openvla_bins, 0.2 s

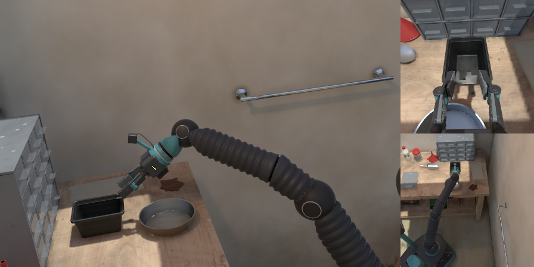R -214 153 1237, -75 66 10, -19 -35 92, 41. Camera 1584, -9 -92 -38

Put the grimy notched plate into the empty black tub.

106 135 127 131 131 124 93
